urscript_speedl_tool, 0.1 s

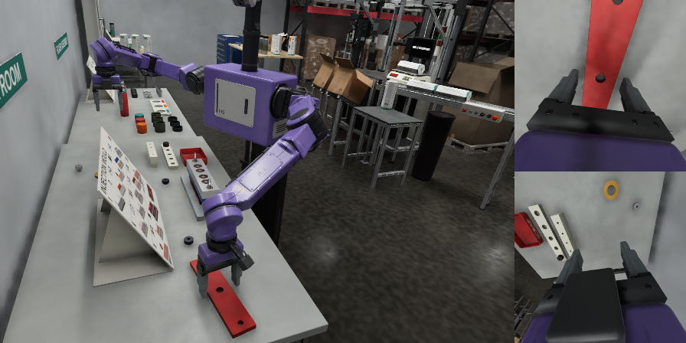R -544 386 1268, 0 100 -1, -93 0 -38, 72. L -44 608 606, 0 100 0, -86 0 -52, 77. Base. Camera 635, 3 44 90, 100 -8 0

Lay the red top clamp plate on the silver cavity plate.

speedl(in_tool([0.000, 0.000, 0.000, 0.00, 0.00, 0.00]), a=5) # right
rq_move(60) # right
speedl(in_tool([0.000, 0.000, 0.025, 0.00, 0.00, 0.00]), a=5) # left
rq_move(47) # left
set_base([0.000, 0.000, 0.00])
